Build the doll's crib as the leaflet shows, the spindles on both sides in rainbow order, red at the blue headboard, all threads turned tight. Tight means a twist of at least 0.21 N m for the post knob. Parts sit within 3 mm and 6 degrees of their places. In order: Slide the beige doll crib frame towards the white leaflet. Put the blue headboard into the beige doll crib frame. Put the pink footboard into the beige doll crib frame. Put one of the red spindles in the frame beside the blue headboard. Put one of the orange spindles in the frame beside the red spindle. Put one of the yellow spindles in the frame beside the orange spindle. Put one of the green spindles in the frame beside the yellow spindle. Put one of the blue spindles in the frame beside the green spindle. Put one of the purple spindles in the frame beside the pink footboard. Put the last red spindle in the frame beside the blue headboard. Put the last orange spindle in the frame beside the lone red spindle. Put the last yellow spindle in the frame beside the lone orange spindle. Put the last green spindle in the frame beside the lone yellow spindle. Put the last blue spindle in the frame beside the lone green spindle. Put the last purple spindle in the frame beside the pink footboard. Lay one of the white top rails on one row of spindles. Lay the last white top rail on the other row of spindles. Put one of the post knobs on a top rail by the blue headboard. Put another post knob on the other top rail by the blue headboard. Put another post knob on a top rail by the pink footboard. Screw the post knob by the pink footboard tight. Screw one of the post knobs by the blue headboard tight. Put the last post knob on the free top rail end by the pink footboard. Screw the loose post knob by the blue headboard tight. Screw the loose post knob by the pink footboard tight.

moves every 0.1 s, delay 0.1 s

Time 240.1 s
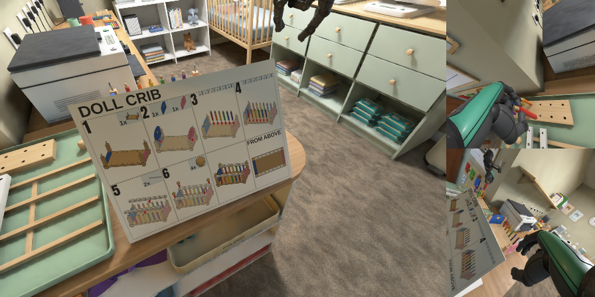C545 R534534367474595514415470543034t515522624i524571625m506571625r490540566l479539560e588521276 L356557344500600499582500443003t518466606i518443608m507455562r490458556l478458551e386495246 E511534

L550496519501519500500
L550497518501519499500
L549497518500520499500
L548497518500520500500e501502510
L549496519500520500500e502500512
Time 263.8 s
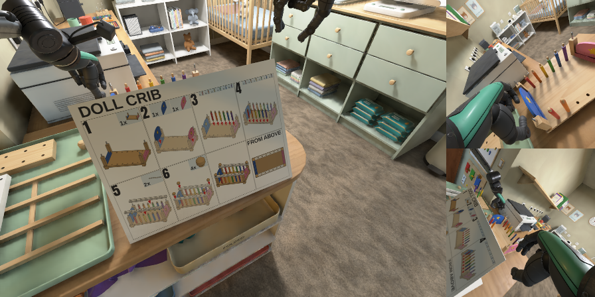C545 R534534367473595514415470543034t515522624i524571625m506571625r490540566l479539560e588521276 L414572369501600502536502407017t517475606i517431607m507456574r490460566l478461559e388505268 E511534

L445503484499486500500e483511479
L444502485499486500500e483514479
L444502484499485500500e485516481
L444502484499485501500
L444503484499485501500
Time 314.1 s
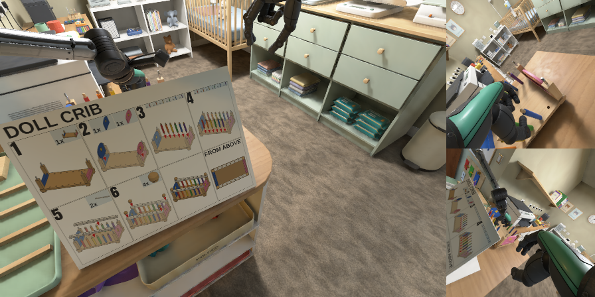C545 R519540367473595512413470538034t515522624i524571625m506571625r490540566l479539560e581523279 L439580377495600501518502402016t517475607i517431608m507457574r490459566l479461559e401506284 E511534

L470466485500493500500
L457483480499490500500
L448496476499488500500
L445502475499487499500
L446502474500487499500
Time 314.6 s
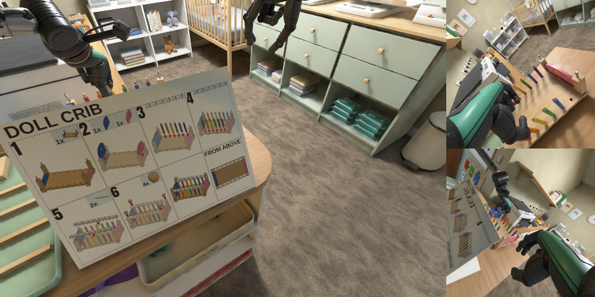C545 R519540367473595512413470538034t515522624i524571625m506571625r490540566l479539560e581523279 L419571368496600501534502406016t517475607i517431608m507457574r490459566l479461559e387509270 E511534

L446503474500487500500
L446503474499488500500
L446503475499488500500
L447503475499487500500
L447504474499487501500e494571480
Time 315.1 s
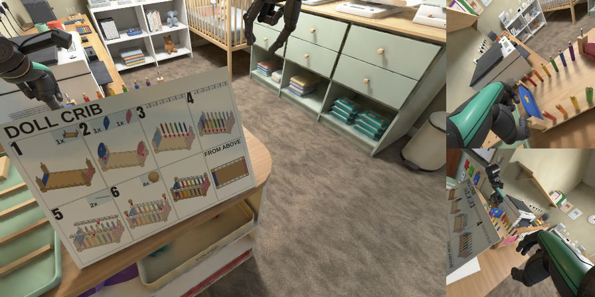C545 R519540367473595512413470538034t515522624i524571625m506571625r490540566l479539560e581523279 L392571355497600501553502415016t517475607i517431608m507457574r490459566l479461559e375534255 E511534

L446504474499487500500e501561483
L444504473499487501500e504546484
L445503473499487501500e504533484
L445502473499487501500
L445502473499486500500
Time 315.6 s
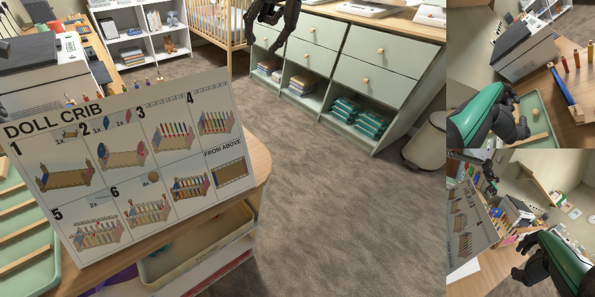C545 R519540367473595512413470538034t515522624i524571625m506571625r490540566l479539560e581523279 L366572343498600500570502429016t517475607i517431608m507457574r490459566l479461559e377557246 E511534

L445502474499486500500
L445502474499487501500
L445502474500487501500
L445502473500487501500
L445501474500487500500
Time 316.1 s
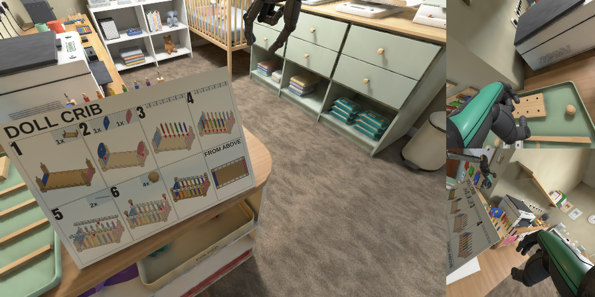C545 R519540367473595512413470538034t515522624i524571625m506571625r490540566l479539560e581523279 L339573330499600500584501446016t517475607i517431608m507457574r490459566l479461559e378563242 E511534

L445501474499487500500
L445501474499487501500
L445501473500487501500e496490500
L446500474500487501500e495486502
L446500474500487501500e495483505
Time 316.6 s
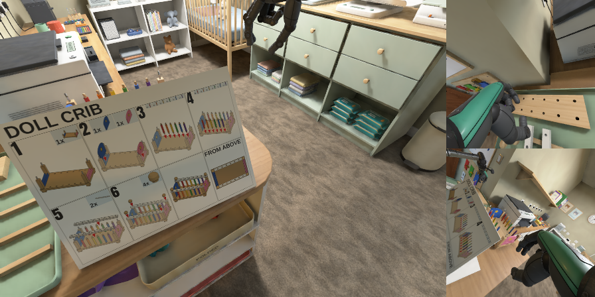C545 R519540367473595512413470538034t515522624i524571625m506571625r490540566l479539560e581523279 L309574317500600500595500467016t517475607i517431608m507457574r490459566l479461559e377559243 E511534

L446500474500487501500e495479508
L446502474500487501500
L448504475500487501500
L457510479500489501500
L471517485500493502500
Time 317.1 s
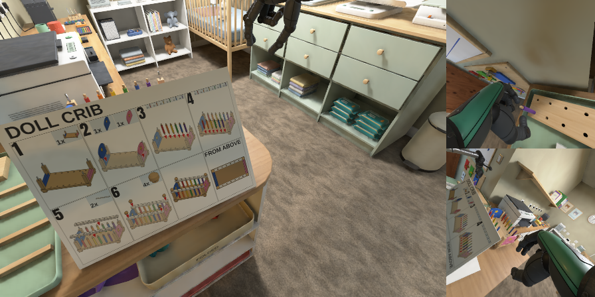C545 R519540367473595512413470538034t515522624i524571625m506571625r490540566l479539560e581523279 L287576307502600500599498485016t517475607i517431608m507457574r490459566l479461559e375546249 E511534

L484519491499496502500
L492516496
L497509499
L499505500
hold
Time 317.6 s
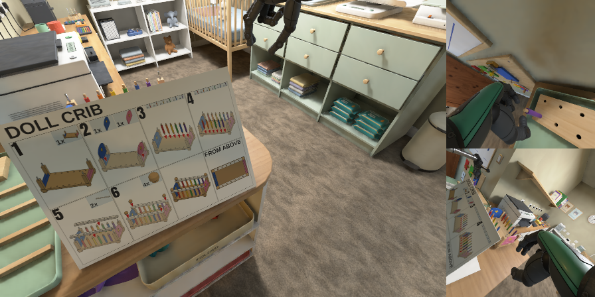C545 R519540367473596512413470538034t515522624i524571625m506571625r490540566l479539560e581523279 L283584304500600500599500489016t517475607i517431608m507457574r490459566l479461559e375545250 E511534

hold
hold
L500506501
L500513503
L500518503
L500516501
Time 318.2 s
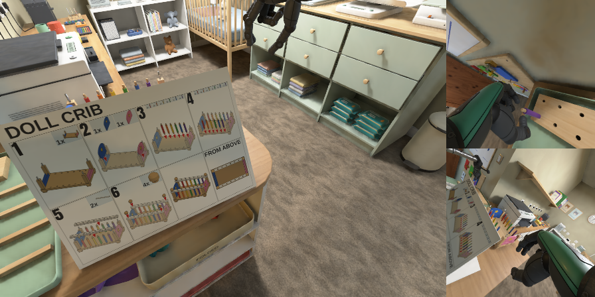C545 R519540367473596512413470538034t515522624i524571625m506571625r490540566l479539560e581523279 L283587305500600499599500489016t517475607i517431608m507457574r490459566l479461559e375546251 E511534

L500512500
L500507500
hold
L500501499
hold
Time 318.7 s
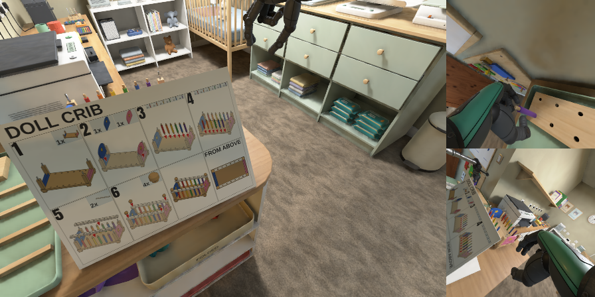C545 R519540367473596512413470538034t515522624i524571625m506571625r490540566l479539560e581523279 L283591305500600500599500489016t517475607i517431608m507457574r490459566l479461559e375547251 E511534

hold
L500500500
hold
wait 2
Lt500495500i500505500
hold
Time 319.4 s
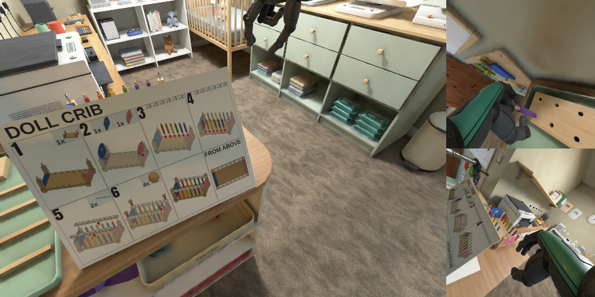C545 R519540367473596512413470538034t515522624i524571625m506571625r490540566l479539560e581523279 L283592305500600500599500489013t517473607i517434608m507457574r490459566l479461559e375547251 E511534

Li500505500
Lt500498500i500505500
Li501505500
Lt500498500i501505500
Lt500497500i500505500
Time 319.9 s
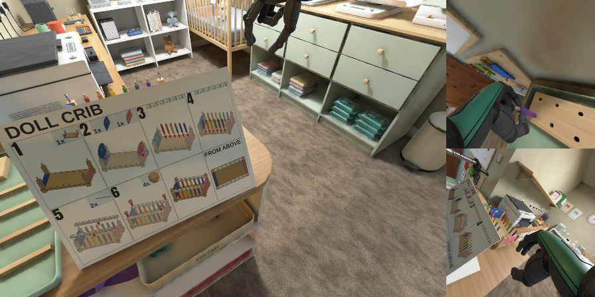C545 R519540367473596512413470538034t515522624i524571625m506571625r490540566l479539560e581523279 L283592305500600500599500489005t517469607i518441608m507457574r490459566l479461559e375547251 E511534

Lt500496500i500505500
Lt500500499i500501499
Lt501499498i501503498m500500499r500500499
Lt501496497i501505497m500500497r500500497l501500498
hold
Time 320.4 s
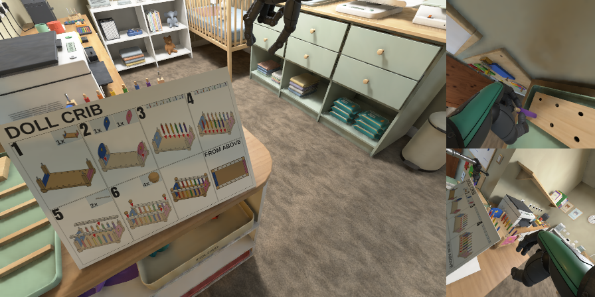C545 R519540367473596512413470538034t515522624i524571625m506571625r490540566l479539560e581523279 L283592305500600500599500489003t518468606i519443608m507457573r490459565l479461559e375547251 E511534

Lt500495498i501506497m500500497r500500497l501499497
Lm500500497r500500497
Lm500500497r500500497l501500498
Lm500500497r500500497l500500498
hold
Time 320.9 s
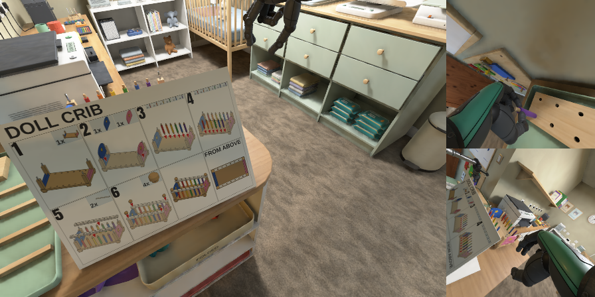C545 R519540367473596512413470538034t515522624i524571625m506571625r490540566l479539560e581523279 L283592305500600500599500489002t518467606i518443608m507457568r490460560l479460554e375547251 E511534

Lm500500497r500499497l500500498
hold
L501500500m500500497r500499498l500499498
hold
Lm500499498r499499498
hold
Lm500499499r499499499l500499499
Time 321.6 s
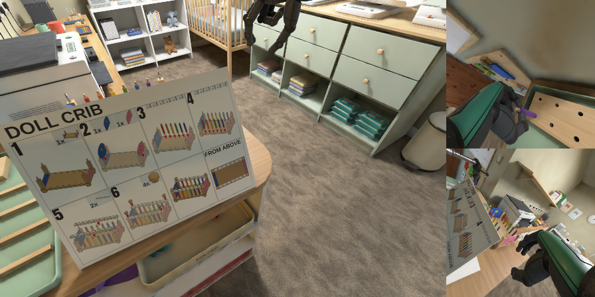C545 R519540367473596512413470538034t515522624i524571625m506571625r490540566l479539560e581523279 L283592305500600500599500489003t518467606i518443608m507455563r490458556l478459551e375547251 E511534

hold
L501499500
L501495500
L500490500
L500481500
L500472500
L501457500
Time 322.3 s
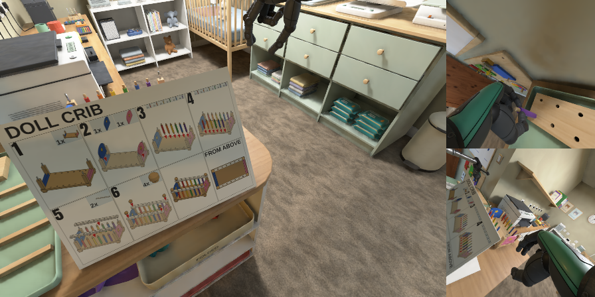C545 R519540367473596512413470538034t515522624i524571625m506571625r490540566l479539560e581523279 L283587306500600500599500489003t518467606i518443608m507455563r489457556l478459551e375545251 E511534

L501447500
L504442502500501500500
L511445505500502500500
L526458513500506500500
L539473519500509500500
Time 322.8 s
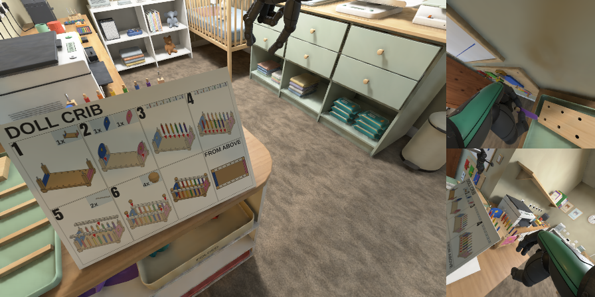C545 R519540367473595512413470538034t515522624i524571625m506571625r490540566l479539560e581523279 L288559308500600500599500485003t518466606i518443608m507455563r489457556l478459551e374537252 E511534

L548488522500511499500e500531491
L552495524500511499500
L554499524500512499500
L555498525500512499500
L555498525500512499500
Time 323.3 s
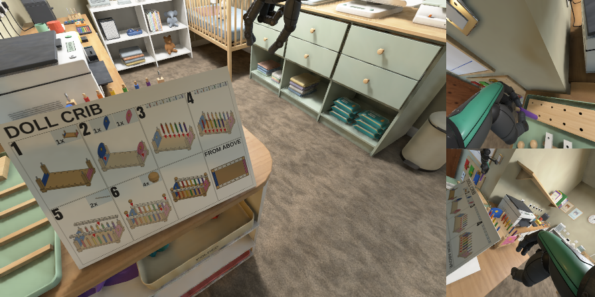C545 R519540367473596512413470538034t515522624i524571625m506571625r490540566l479539560e581523279 L313555319499600500594501466003t518466606i518443608m507455563r489457556l478459551e375551248 E511534

L554498526500512499500
L554499526500513499500
L554499526500513499500
L555499526500512498500e500498501
L555498526500512498500e499493502
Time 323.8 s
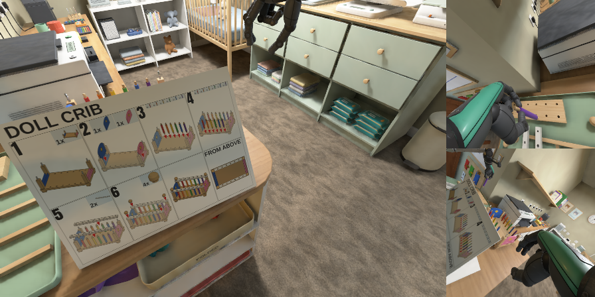C545 R519540367473596512413470538034t515522624i524571625m506571625r490540566l479539560e581523279 L340555332499600500585501448003t518466606i518443608m507455563r489457556l478458551e376553249 E511534

L555498525500512499500e498489504
L554498525501512499500t499497499i501507496e498486505
L554498526501513499500
L555497526501513499500
L555497526500512499500
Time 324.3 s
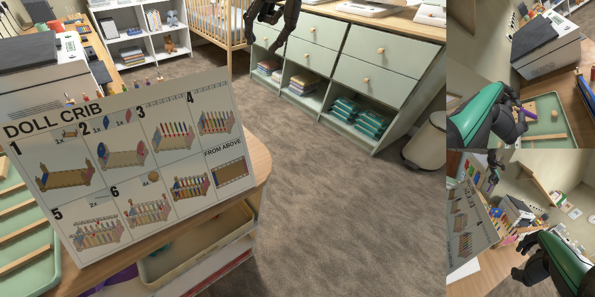C545 R519540367473596512413470538034t515522624i524571625m506571625r490540566l479539560e581523279 L367554344499600500572501431003t517467607i518443608m507455563r489457556l478458551e375545252 E511534

L555497526501512499500
L555497526501512499500
L555498525501513499500
L554498525501512499500
L554498525501512498500
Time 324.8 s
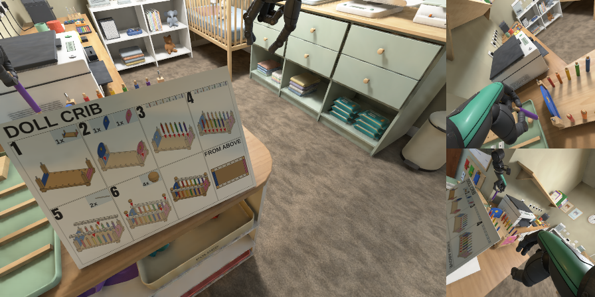C545 R519540367473596512413470538034t515522624i524571625m506571625r490540566l479539560e581523279 L394553357498600499557500418003t517467607i518443608m507455563r489457556l478458551e378520257 E511534

L555497526501512498500e521464524
L555497526501512499500
L555499525501512499500
L555498525501512499500
L555498525501513499500
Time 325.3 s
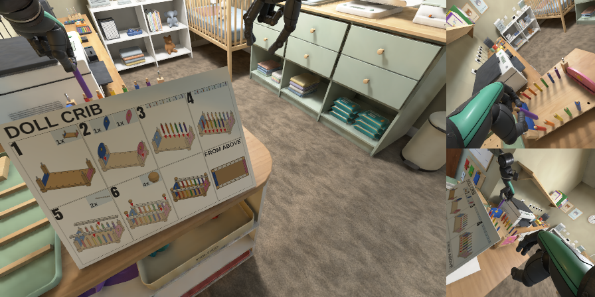C545 R519540367473596512413470538034t515522624i524571625m506571625r490540566l479539560e581523279 L421552369499600499539500408003t517467607i518443608m507455563r489457556l478458551e390504270 E511534

L555498525501513499500
L554503525501512499500
L551509524501511499500
L541526519501509499500
L527542513501506499500
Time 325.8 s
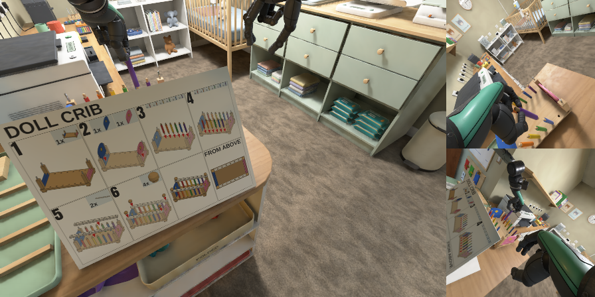C545 R519540367473596512413470538034t515522624i524571625m506571625r490540566l479539560e581523279 L444554380499600499521500402003t517467607i518443608m507455563r489457556l478458551e406499284 E511534

L513553507
L504554503
L500549500
L500540499
L500526500500500500500
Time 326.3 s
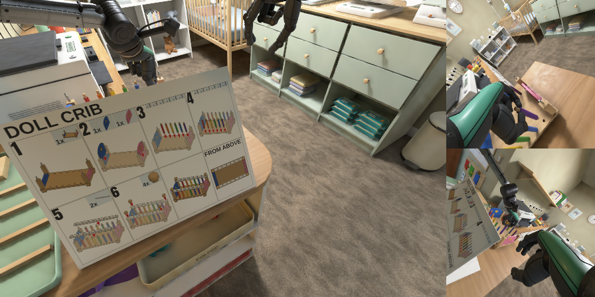C545 R519540367473596512413470538034t515522624i524571625m506571625r490540566l479539560e581523279 L449579382500600500518500402003t517467607i518443608m507455563r489457556l478458551e408506289 E511534

L500515500
L500507500
hold
hold
L500500500
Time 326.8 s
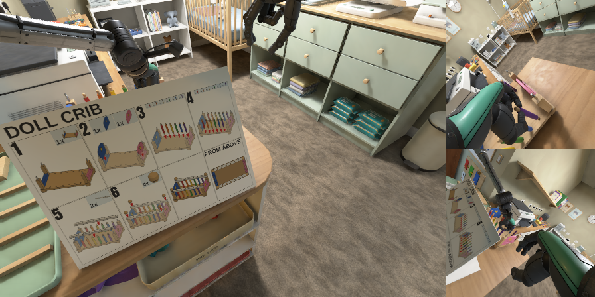C545 R519540367473596512413470538034t515522624i524571625m506571625r490540566l479539560e581523279 L449585382500600500518500402003t517467607i518443608m507455563r489457556l478459551e409507290 E511534

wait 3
L498502500
L497504500
L497504501
hold
L500500500
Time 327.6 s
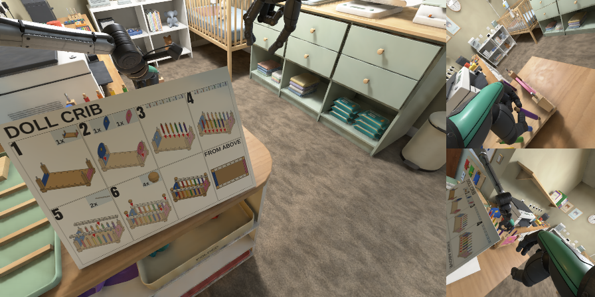C545 R519540367473596512413470538034t515522624i524571625m506571625r490540566l479539560e581523279 L448586383500600500518500402003t517467607i518443608m507455563r489457556l478458551e409508291 E511534

hold
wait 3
L500500500
L500501500
L501502499
L501504499
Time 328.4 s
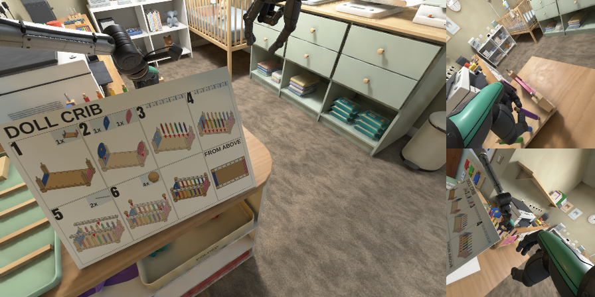C545 R519540367473596512413470538034t515522624i524571625m506571625r490540566l479539560e581523279 L448587383500600500518500402003t517467607i518443608m507455563r489457556l478459551e409508291 E511534

L500504500
L499504500
L500503500
L500502499
hold
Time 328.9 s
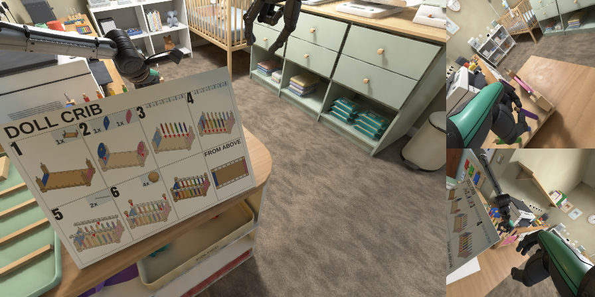C545 R519540367473596512413470538034t515522624i524571625m506571625r490540566l479539560e581523279 L449589383500600500518500402003t517467607i518443608m507455563r489457556l478458551e409509291 E511534

hold
hold
L500502500
L500504500
L500506500
L500505500
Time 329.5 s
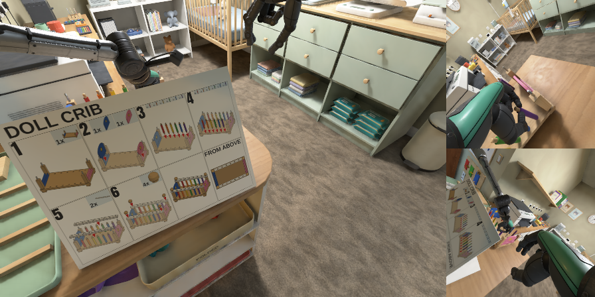C545 R519540367473596512413470538034t515522624i524571625m506571625r490540566l479539560e581523279 L449591383500600500518500402003t517467607i518443608m507455563r489457556l478459551e409509292 E511534

L500503500
L500501500
L500502499
hold
hold
hold
